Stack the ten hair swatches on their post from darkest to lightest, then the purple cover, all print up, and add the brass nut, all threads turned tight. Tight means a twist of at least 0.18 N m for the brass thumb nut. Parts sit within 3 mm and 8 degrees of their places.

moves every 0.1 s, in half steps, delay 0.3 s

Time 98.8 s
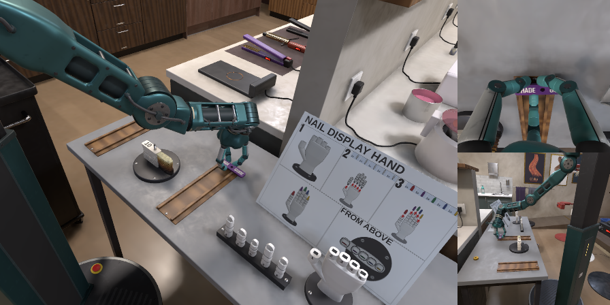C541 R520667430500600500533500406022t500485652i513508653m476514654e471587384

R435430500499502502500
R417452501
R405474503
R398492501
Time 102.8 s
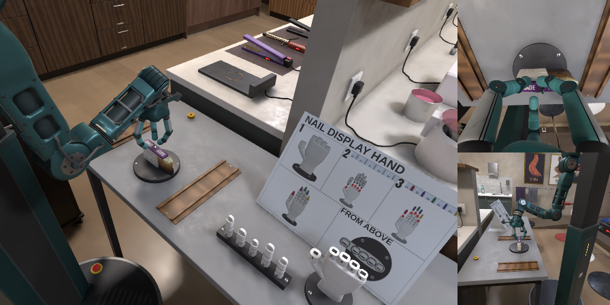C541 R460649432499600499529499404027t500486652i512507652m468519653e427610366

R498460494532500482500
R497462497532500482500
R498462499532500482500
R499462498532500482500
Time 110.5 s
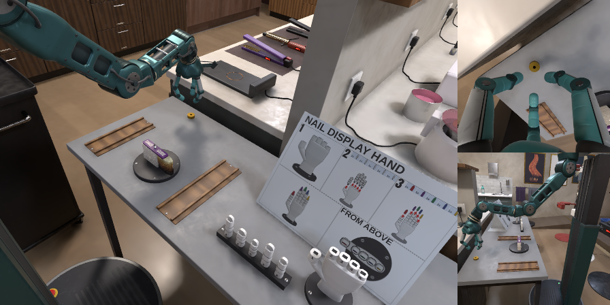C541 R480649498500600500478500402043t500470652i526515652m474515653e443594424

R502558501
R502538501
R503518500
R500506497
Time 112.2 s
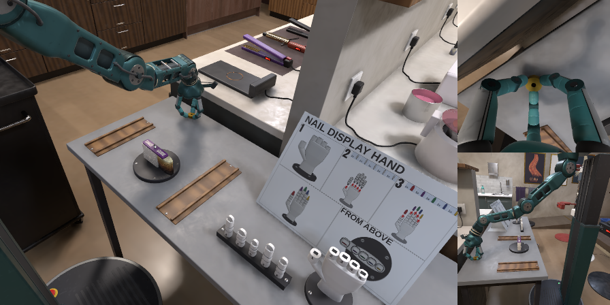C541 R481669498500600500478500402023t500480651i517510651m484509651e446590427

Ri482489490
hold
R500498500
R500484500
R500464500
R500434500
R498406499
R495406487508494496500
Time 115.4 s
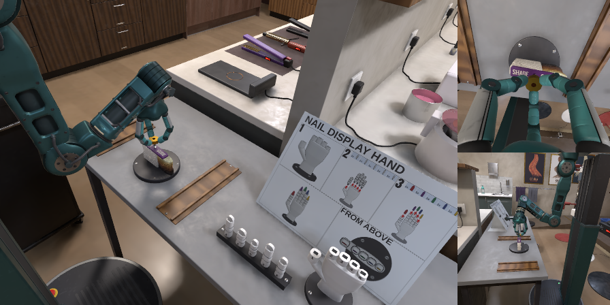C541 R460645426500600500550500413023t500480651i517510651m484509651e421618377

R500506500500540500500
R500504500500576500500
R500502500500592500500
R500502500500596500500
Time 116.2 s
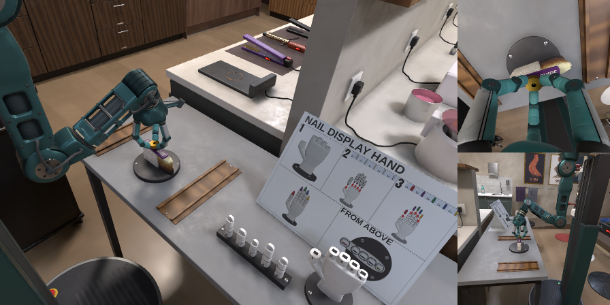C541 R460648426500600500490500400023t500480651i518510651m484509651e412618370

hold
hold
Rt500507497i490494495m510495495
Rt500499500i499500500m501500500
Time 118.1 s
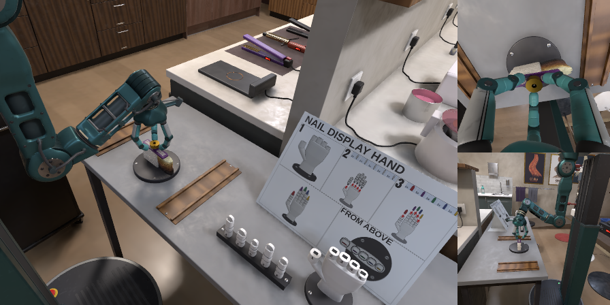C541 R460649426500600500519500402036t500473652i523513652m477513652e414618372

R501498537
R507500532
R515502528m505497499
R522500521m506497498
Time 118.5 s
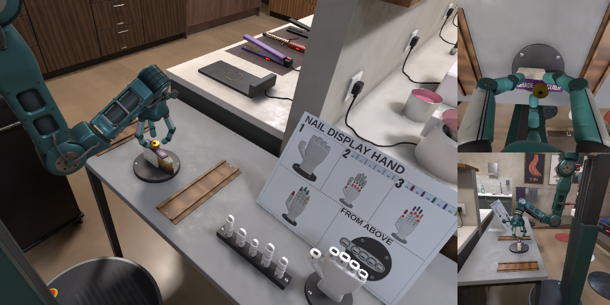C541 R460649432500600499540499408040t500473652i523513652m472516653e420618377

R527500514m505497499
R528500505m501499499
R528500495m501500500
R524502487
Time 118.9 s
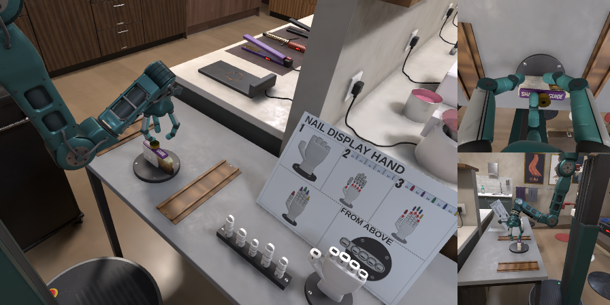C541 R463649437500600500539500408037t500473652i523513652m476514652e424617381

R519502480m498501501
R513502475500498500500m497502501
R505500472
R495500469m495503502
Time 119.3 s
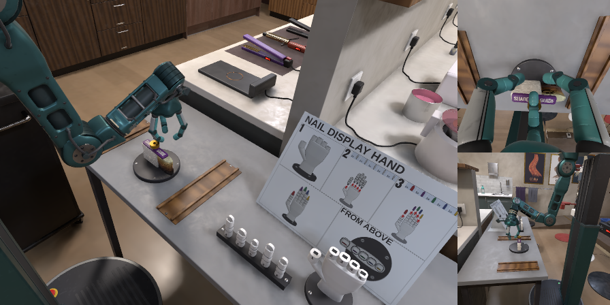C541 R469649436500600500539500408035t500473652i523513652m480512651e427616383

R485502472
R478502479m493504503
R470500486m493504502
R467500494m492505502
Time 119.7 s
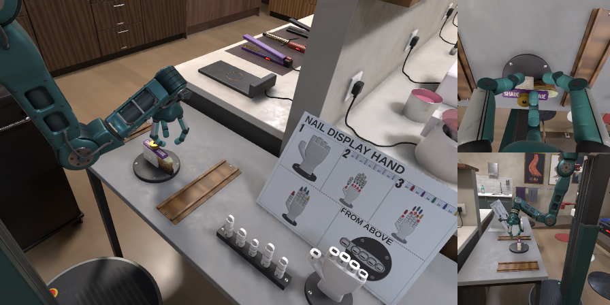C541 R469649430500600500540500408035t500473652i523513652m480512651e426617381

R460500504
R460500518m493504502
R470500525
R485500528m501499500
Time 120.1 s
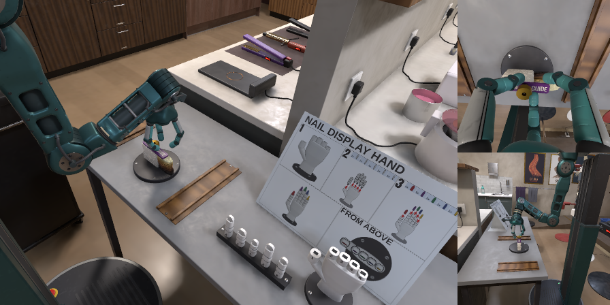C541 R465649427500600500540500408039t500473652i523513652m475515653e422617378

R500502527m504497499
R509500526m505497498
R513500524m505497498
R518500523m507496498
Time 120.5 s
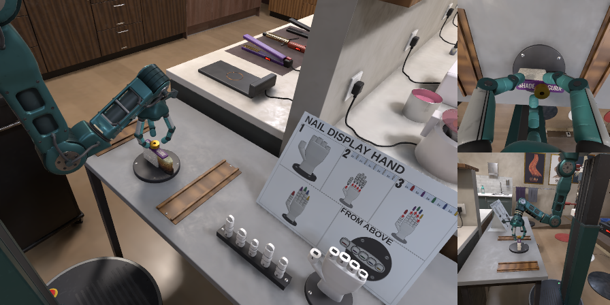C541 R460649432501600500540499408041t500473652i523513652m471517654e420618377

R527500517m508495498
R531500508m507496498
R532500496m506496498
R528500485
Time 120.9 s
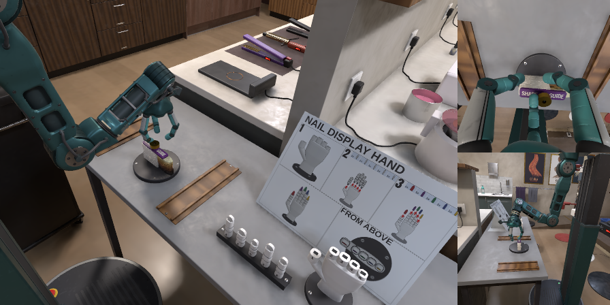C541 R462649437500600500540500408040t500473652i523513652m473515653e423617381

R521500478
R512500476m497501501
R504502473m496502502
R495500472m495503502
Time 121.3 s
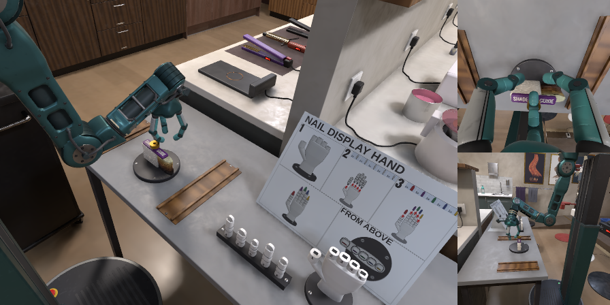C541 R469649436500600500540500408034t500473652i523513652m480511651e427616383

R487500474m494504502
R479502478m492505503
R470502484m491505503
R466502493m490506504
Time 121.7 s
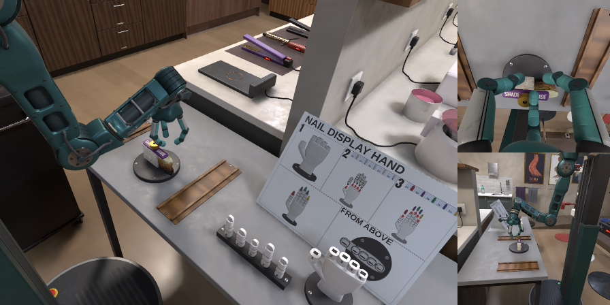C541 R469649431500600500540500408033t500473652i523513652m482511651e426617380

R460502504m489507504
R457500516m489507503
R466500527
R484500530m501499499
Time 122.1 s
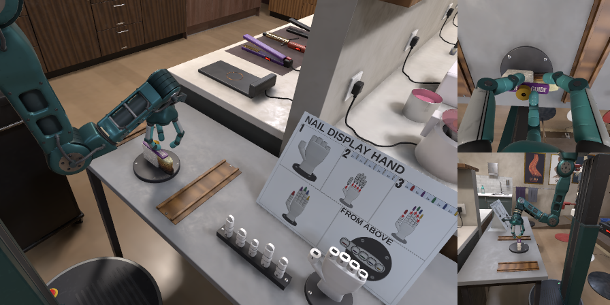C541 R466649427501600500540500408037t500473652i523513652m477513652e422617378

R500502527m505497499
R510502524m506497498
R513500524m505497499
R518498523m507496498
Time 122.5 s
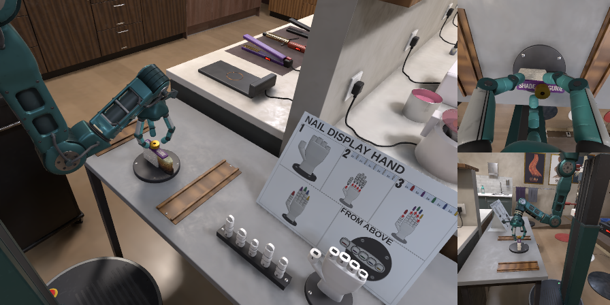C541 R459649432501600500540499408042t500473652i523513652m470517654e420618377

R527500517m508496498
R531502508m507496498
R532500496m506497498
R529500484
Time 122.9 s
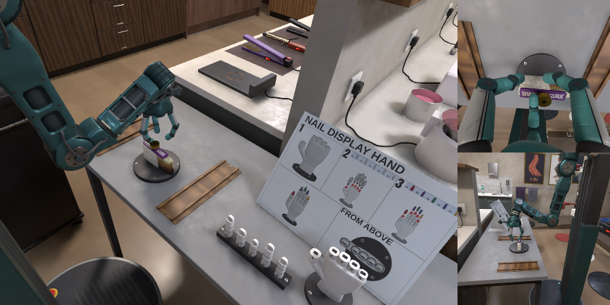C541 R462649437500600500540500408040t500473652i523513652m473515653e423617381

R523500477
R512500476m499501501
R504500473m497502501
R495500472
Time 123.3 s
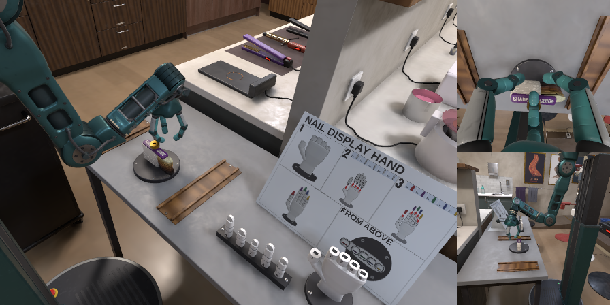C541 R469649436500600500540500408034t500473652i523513652m480511651e427616382

R487500474m496503502
R479502478m494504502
R472502485m492505503
R463502491m490506504
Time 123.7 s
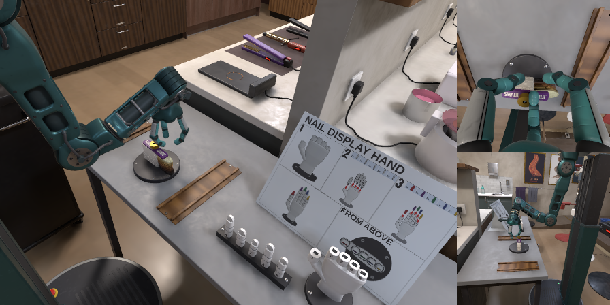C541 R469649430500600500540500408033t500473652i523513652m482510650e426617380

R451500492m488507504
R450500499m487508504
R470500504m493504502
Rm501499499
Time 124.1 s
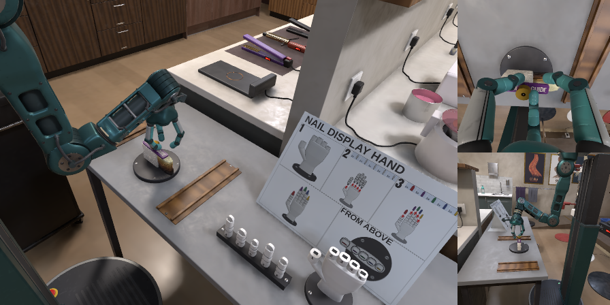C541 R466649426501600500540500408034t500473652i523514652m481511651e422618377

Rm505497499
hold
hold
R497498518
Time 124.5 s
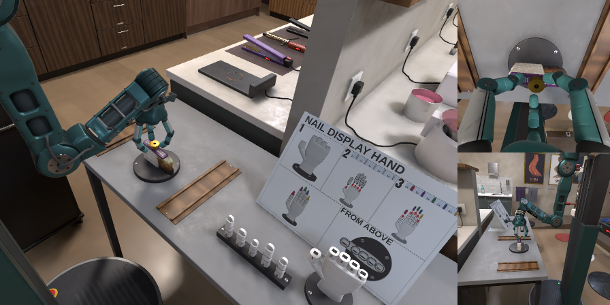C541 R459649427501600500540500408041t500473652i523514652m472516654e418618375

R496498537
R499500536
R504502532
R512502528m504498498
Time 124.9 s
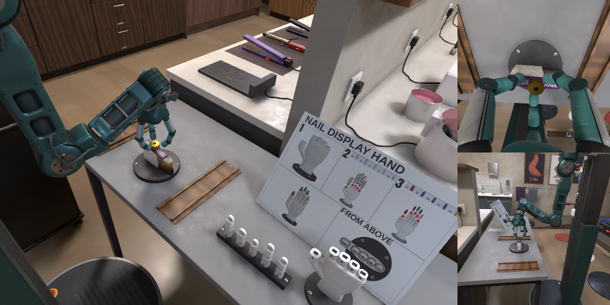C541 R460649429500600500540500408039t500473652i523514652m474515653e419618376

R518500523m506497497
R524500517m507496497
R529500511
R532500500m505497499
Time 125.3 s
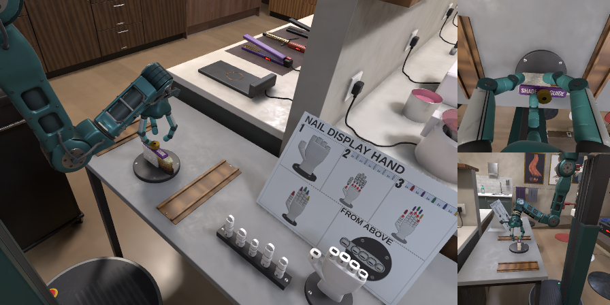C541 R461649436500600500540500408040t500473652i523514652m473516654e422617379

R530502489
R524500483
R515500479m499501501
R506500475m497501501
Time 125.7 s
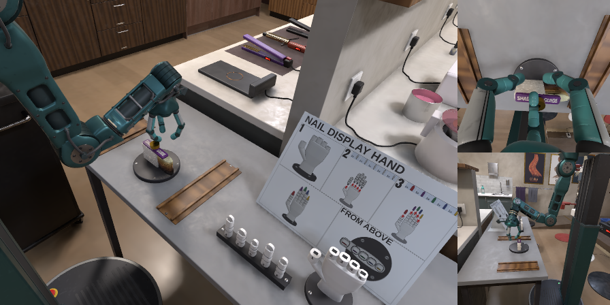C541 R467649437500600500540500408035t500473652i523514652m480512651e426617382

R500500473m497502501
R493502473m495503502
R484502474m493504502
R475500480m493504502
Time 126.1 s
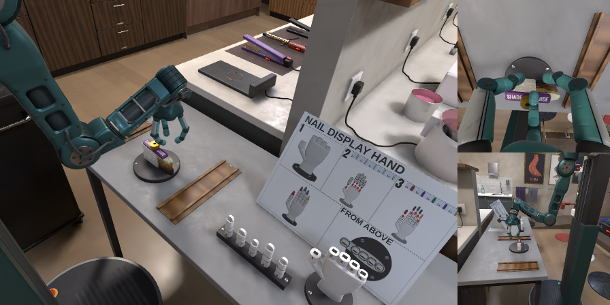C541 R470649433500600500540500408034t500473652i523514652m481511651e427617381

R468500490m492505503
R466500500m492505503
R460500511m491505503
R467502523
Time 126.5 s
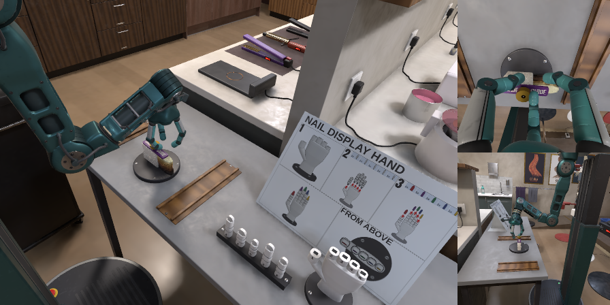C541 R467649428501600500540500408034t500473652i523514652m480511651e424617378

R478502528m501500500
R493500527m502499499
R503500527m503498499
R510500524m504497498
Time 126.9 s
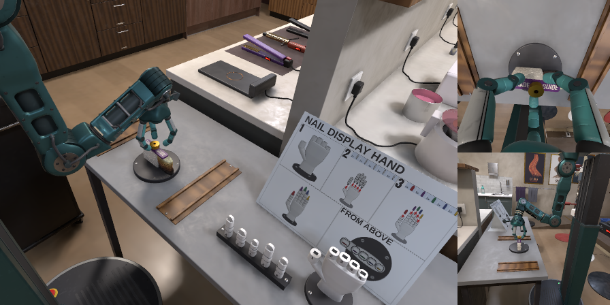C541 R460649430500600500540500408042t500473652i523514652m471517654e420618377

R515500523m506497498
R523500519m508495498
R530500514m509495498
R533500502m508495498
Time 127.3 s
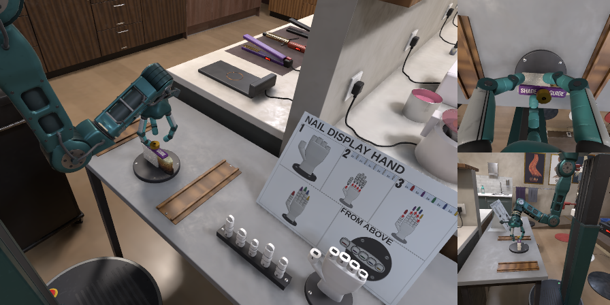C541 R461649435500600500540500408043t500473652i523514652m470518654e422617379

R533502489
R526502481
R516500477m499500500
R507500473m497502501
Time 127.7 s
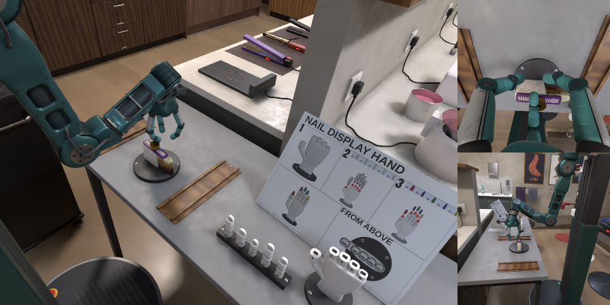C541 R466649438500600500540500408035t500473652i523514652m480512651e426617382

R500500473
R491500474m495503502
R483500476m494504502
R475502480m492505503
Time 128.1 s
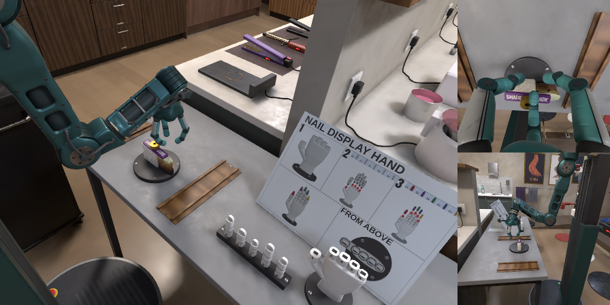C541 R470649432500600500540500408034t500473652i523514652m481511651e427617381

R469502488m491505503
R464502499m490506503
R459500510m489507503
R463500525m493504502
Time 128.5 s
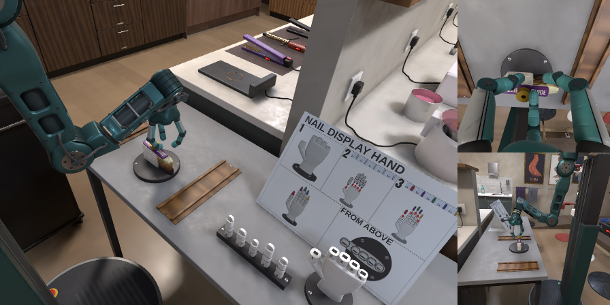C541 R468649428501600500540500408033t500473652i523514652m482511651e424617378

R476500530
R493502527m503498499
R504502525m505497499
R510500524m506497498
